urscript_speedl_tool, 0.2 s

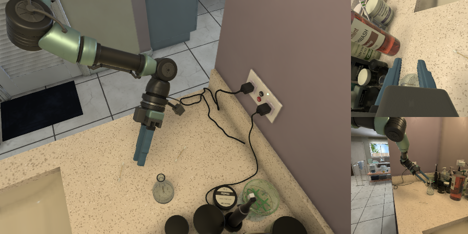R -104 610 270, -27 61 -75, -44 61 66, 26. Camera 762, -1 83 55, 100 1 0

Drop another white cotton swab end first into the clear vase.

speedl(in_tool([0.017, 0.035, 0.006, -0.14, -0.01, 0.71]), a=5)
rq_move(173)
